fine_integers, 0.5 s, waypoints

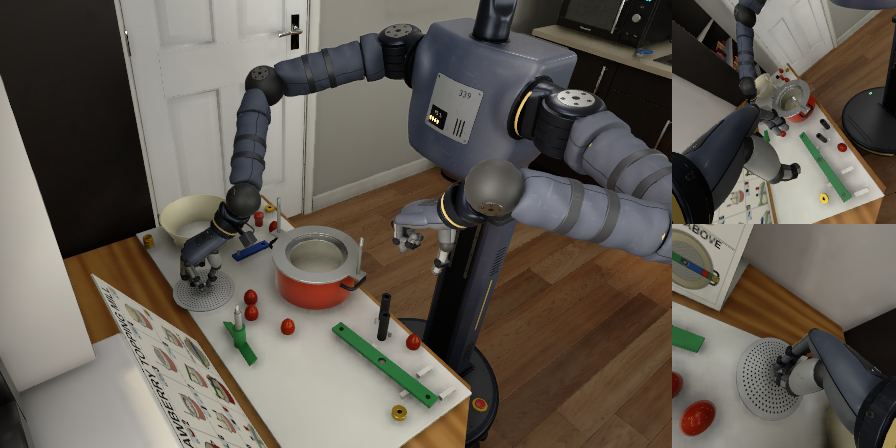R 628 -184 30, 0 0 -100, 97 -23 0, 3, tips 15 36 124, 24 51 126, 6 56 126, -10 40 62, -21 39 56. L 402 222 300, 0 0 -100, 1 100 0, 56, tips 15 -12 124, 24 -82 125, 7 -82 125, -10 -40 66, -21 -39 59. Camera 925 634 827, -51 -63 -59, -80 59 6
62783,-18378,3024,24626,19484,39,308,1481,3550,12438,2422,5129,12598,599,5588,12559,-983,4010,6188,-2096,3902,5599,40207,22228,29991,-94,-31385,-35,5573,1526,-1157,12445,2415,-8216,12546,650,-8243,12495,-969,-3995,6564,-2145,-3871,5939

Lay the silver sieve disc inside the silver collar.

62677,-18335,5774,24365,19807,33,0,1524,4196,12267,2337,4809,12485,562,5218,12343,-973,4115,5846,-2120,4007,5299,40209,22232,29990,-92,-31386,-34,5539,1533,-1166,12447,2404,-8161,12542,604,-8284,12492,-973,-3986,6564,-2123,-3873,5942
